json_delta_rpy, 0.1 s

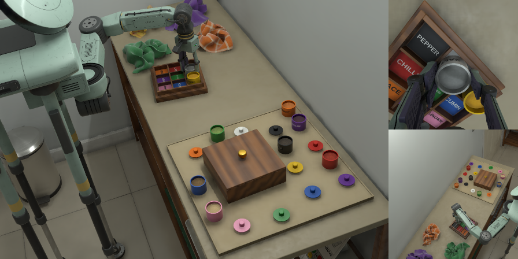R 648 231 68, 0 0 -100, 59 -81 0, 50. Base. Camera 220 -1525 1290, 17 74 -65, 94 -32 -12

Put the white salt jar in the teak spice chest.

{"arm": {"position": {"x": 0.1, "y": -0.1, "z": -0.6}, "grip": 0.52}}
